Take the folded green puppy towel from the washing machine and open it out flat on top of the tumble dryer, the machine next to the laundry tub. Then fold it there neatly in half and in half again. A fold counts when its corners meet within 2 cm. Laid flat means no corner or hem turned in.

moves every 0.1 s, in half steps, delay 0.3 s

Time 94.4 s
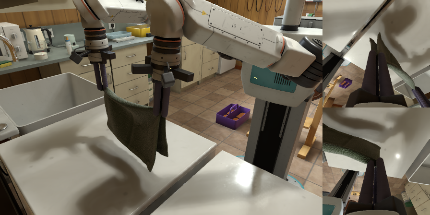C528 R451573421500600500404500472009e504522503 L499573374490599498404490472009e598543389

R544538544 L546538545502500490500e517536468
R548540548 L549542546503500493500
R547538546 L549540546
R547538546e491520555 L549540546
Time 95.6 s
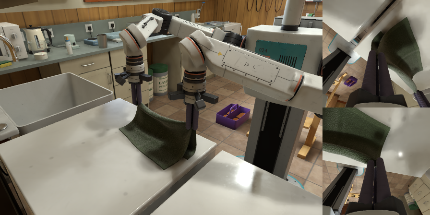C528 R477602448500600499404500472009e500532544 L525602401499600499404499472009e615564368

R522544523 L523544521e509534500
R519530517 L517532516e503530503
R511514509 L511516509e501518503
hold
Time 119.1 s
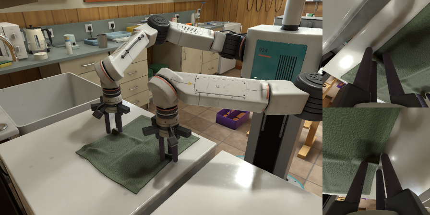C528 R453623430496600503407498462034e497538516 L506623389504600497406502466026e602564381

R502500501500500500490 L504500500498500499494
R502500501500500500490 L503500499500500500494
R501500503500500500493 L502500501500500500495
R501500503500502500495 L504500500500500500495
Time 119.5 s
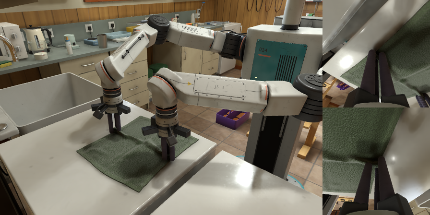C528 R454623430496600503408498462015e497538516 L505623389504600497406502466009e601565382

R503498503500502500495 L504498500500500500495
R508482506502500501495e501502503 L507482503
R513462510 L512462508
R521432516500502500500 L518432513
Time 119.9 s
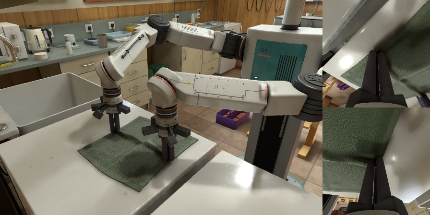C528 R454623430497600503407498463010e497538516 L505623389504600497406502466009e601565382

R528410521499504502500 L525410518e505452494
R535404529500504500500e510464531 L531404523e507452494
R538408532501504498500e512468532 L536408527501502498500e510450493
R544412538501506498500e514466537 L541414531e515448491
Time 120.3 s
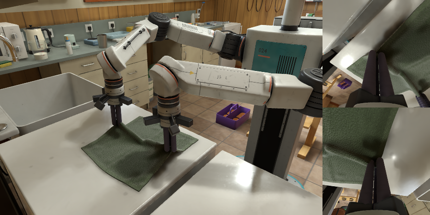C528 R457612432496600503407497464009e497535520 L507612391504600496406502466009e603560380

R552416545503506499500e517466545 L546418538501502498500e519446491
R560420551503504499500e519470550 L553420544501504498500e522446490
R565424556503504499500e520474553 L556424547501506498500e526446492
R569434562501504498500e520480557 L562434552e527450493
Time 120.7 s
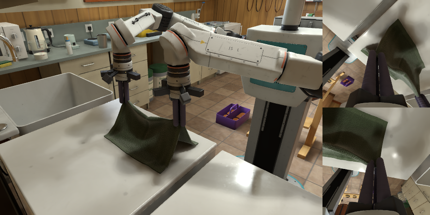C528 R465593440496600502406497467009e501526530 L515593397504600496406502467009e607548377

R572448565501504498500e522490563 L568450559501504498500e528456491
R576468569503504499500e521502566 L572468565e529464489
R581482574e520514568 L575482571503502499500e526472490
R582492576503502497500e519524570 L577492572503502499500e524478491
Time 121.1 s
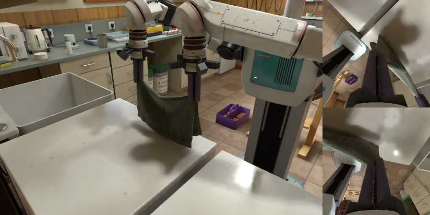C528 R480578453495600502405496470009e505520545 L528577408503600496405502470009e614536374

R578498575e512540565 L575498571e520480494
R563500559e505544548 L561500558e512484499
R544498539501502498500e501536527 L542500539e504492500
R522498519e500518511 L522500519501502498500
